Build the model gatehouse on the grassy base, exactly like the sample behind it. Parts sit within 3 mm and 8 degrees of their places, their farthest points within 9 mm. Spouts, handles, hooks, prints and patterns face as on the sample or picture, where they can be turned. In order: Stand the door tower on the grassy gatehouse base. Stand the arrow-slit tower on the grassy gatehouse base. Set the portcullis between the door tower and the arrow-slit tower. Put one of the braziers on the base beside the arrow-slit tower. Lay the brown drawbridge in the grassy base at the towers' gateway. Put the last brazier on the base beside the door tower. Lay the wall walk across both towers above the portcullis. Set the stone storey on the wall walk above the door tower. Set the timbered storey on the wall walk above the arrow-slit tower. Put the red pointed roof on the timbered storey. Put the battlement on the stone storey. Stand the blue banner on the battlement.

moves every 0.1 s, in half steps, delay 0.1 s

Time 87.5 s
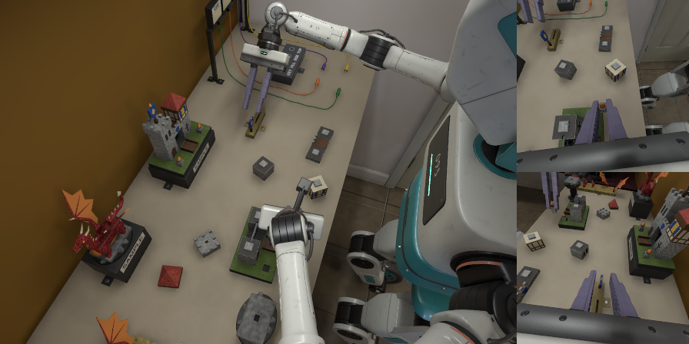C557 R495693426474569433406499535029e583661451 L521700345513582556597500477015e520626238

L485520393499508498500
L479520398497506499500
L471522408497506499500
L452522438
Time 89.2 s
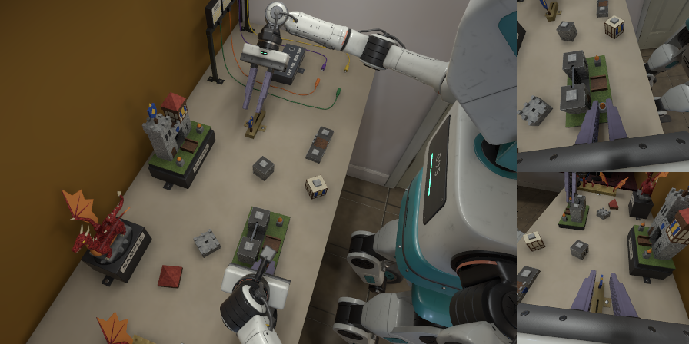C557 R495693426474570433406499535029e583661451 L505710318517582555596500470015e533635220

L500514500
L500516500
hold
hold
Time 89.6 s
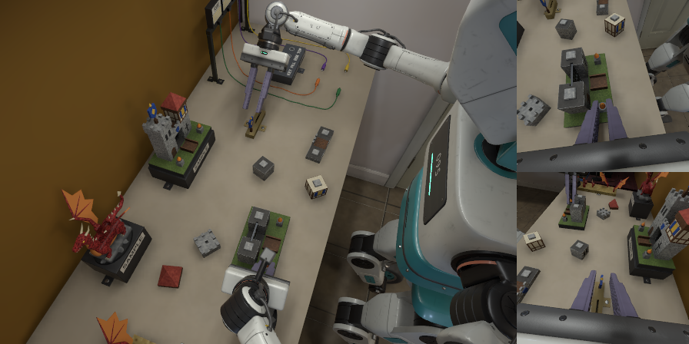C557 R495693426474570433406499535029e583661451 L505712318517582555596500470015e532636220

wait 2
L499506498
L499502498498500501515
L500500500
hold
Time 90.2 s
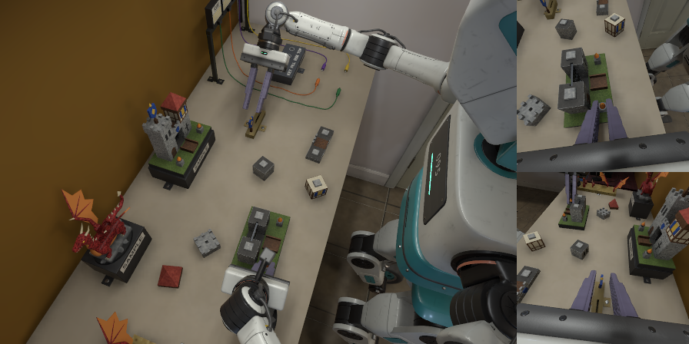C557 R495693426474570433406499535029e583661451 L505712318517582555596500470015e532636220

hold
L500496500
L501488497
L504474495
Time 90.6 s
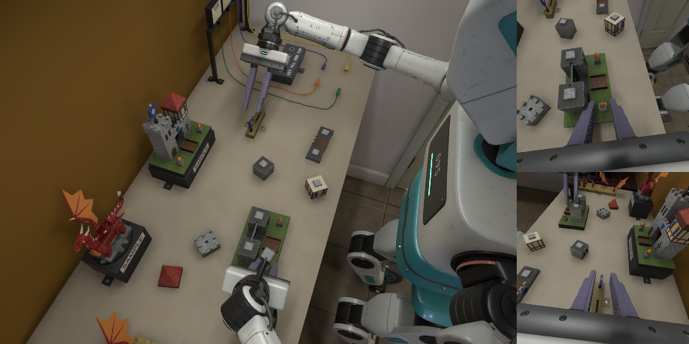C557 R495693426474570433406499535029e583661451 L505712318517582554596500470030e532636220

L508450493
L510430494
L519422509
L526428529500502500500e497472506
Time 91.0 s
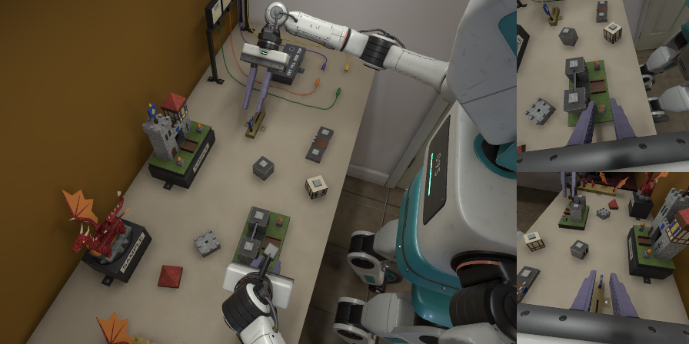C557 R495693426474570433406499535029e583661451 L506701317516582554596500471030e535634217

L534452557500504500500
L538478580501504497538
L539500590501504497500
L538510596500504500500e447480568
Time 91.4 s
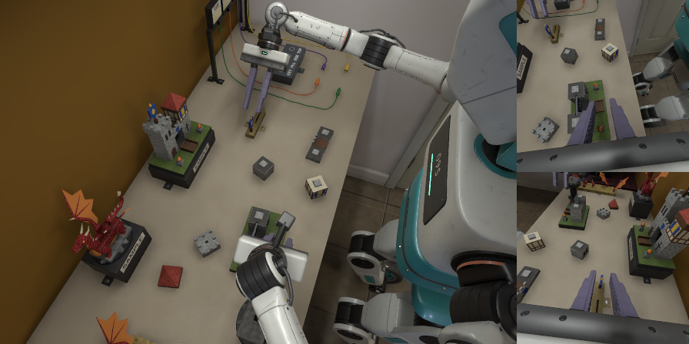C557 R495693426474570433406499535029e583661451 L513690328518582554595500469030e531628223

L538514596501504502500e449478579
L537516594503504501500e454484583
L535518595502504499500e457490588
L535516595502504499500e463490594
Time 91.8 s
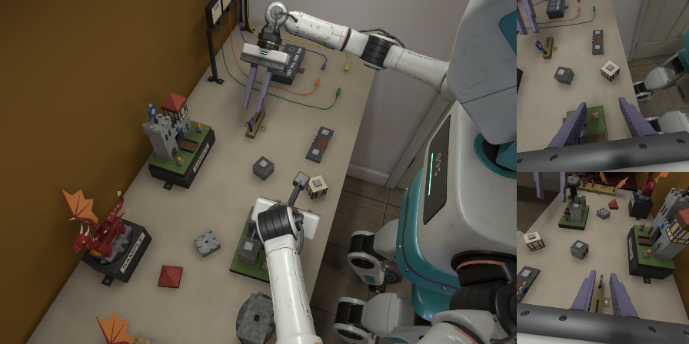C557 R495693426474570433406499535029e583661451 L522693349520582553594500465068e519624240

L536516597503504501500e470488599
L535516595501504502500e477490602
L537516594500504500500
L535516595
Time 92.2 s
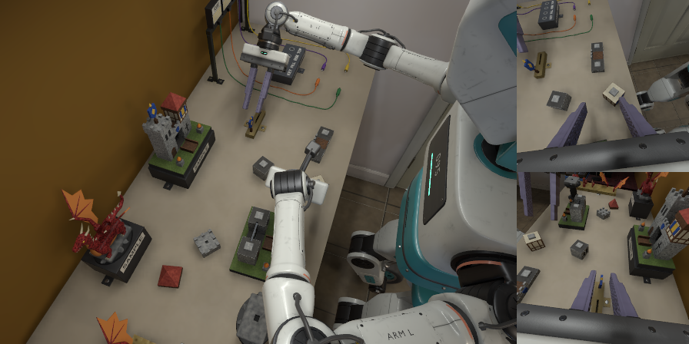C557 R495693426474570433406499535029e583661451 L530697370522582552593500462068e512621262

L535516595503504501500
L535516595
L535514595501504502500
L534514594
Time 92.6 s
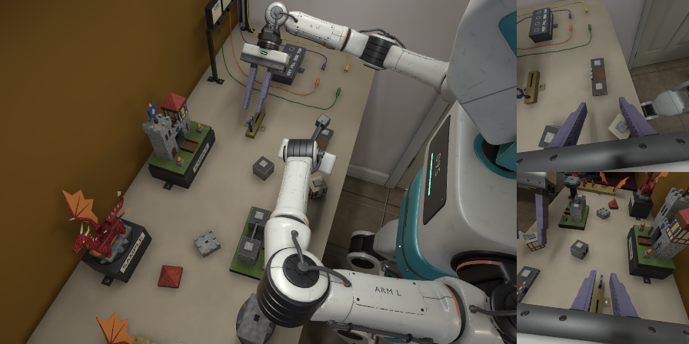C557 R495693426474570433406499535029e583661451 L538701391523582552591499459068e511623285

L532520586502502499500
L527524573502502499500
L516524546e516514546
L505524520
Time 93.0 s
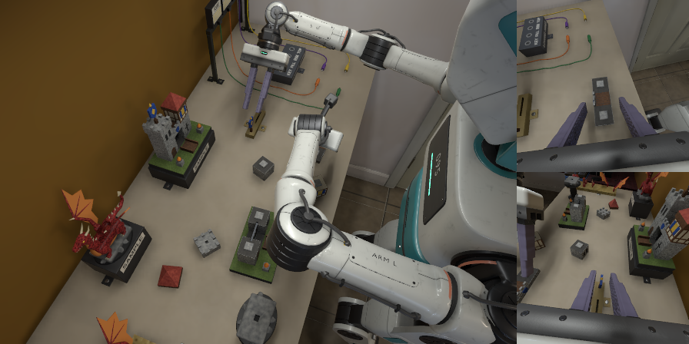C557 R495693426474570433406499535029e583661451 L546705409525582551590499457068e515628304

L499514505501500502500
L500506500
hold
hold
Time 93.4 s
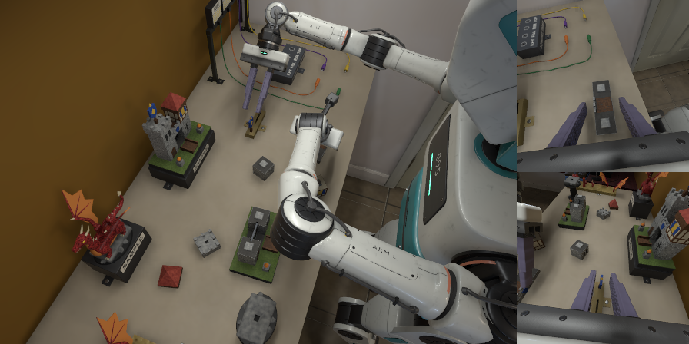C557 R495693426474570433406499535029e583661451 L547708412525582551590500457068e517630307

L499506503
L501516506
L504530511502502499500
L505538513
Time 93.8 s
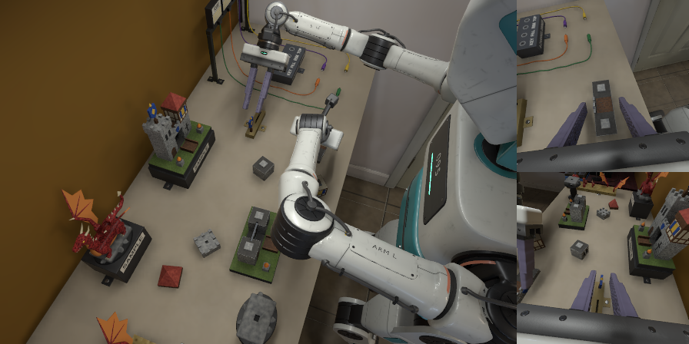C557 R495693426474570433406499535029e583661451 L547710413525582551590500457068e517631308

L504532511
L502520508501500502500
L502510503
hold
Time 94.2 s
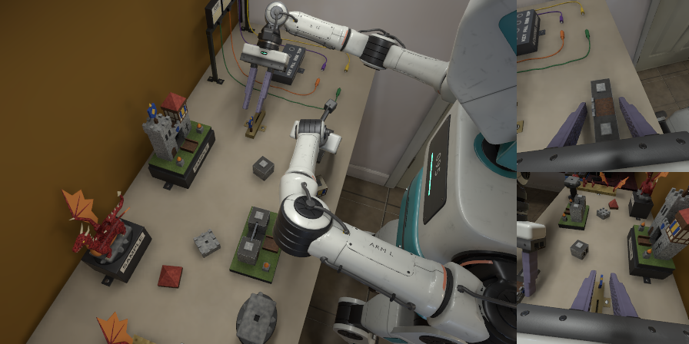C557 R495693426474570433406499535029e583661451 L548716415525582552590500456068e518636311

hold
L500500500500500500460
L500500500500500500460
L500500500500500500460
hold
L500500500500500500460
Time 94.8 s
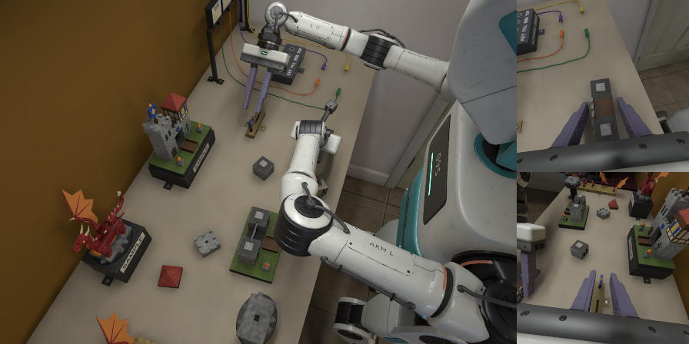C557 R495693426474570433406499535029e583661451 L548717415525582552590500456050e518636311

L500500500500500500460
L500500500500500500490
L500500500500500500490
L500500500500500500490
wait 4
L500486500
L500472500500498500500
L494450494500490500500
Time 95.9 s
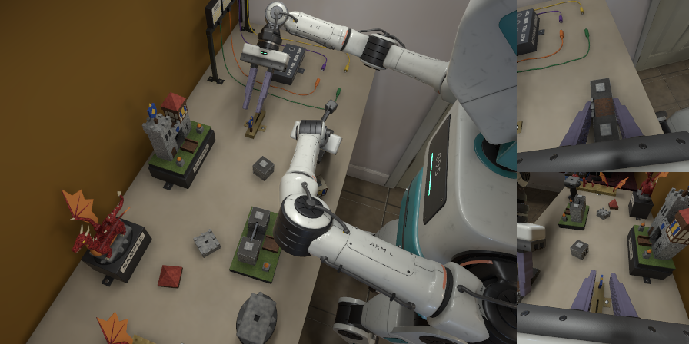C557 R495693426474570433406499535029e583661451 L548716415525582552590500456044e518635311

L487438487500482500500
L482446481500474500500
L479464475500468500500
L476480475500464500500
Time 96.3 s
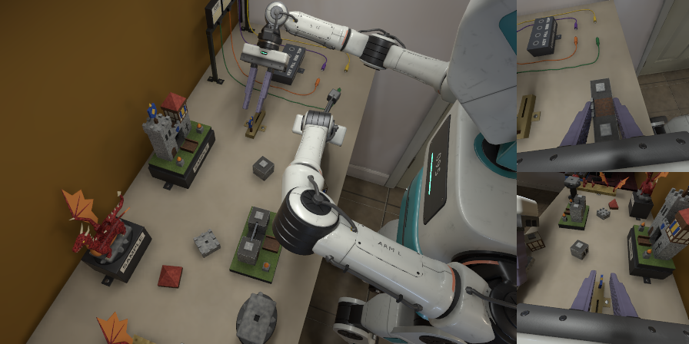C557 R495693426474569433406499535029e583661451 L545704413518582555595501468044e518623307

L475488473500462500500e532418500
L477492472499464498500e542420508
L477494472499464498500e542430508
L476496470497462499500
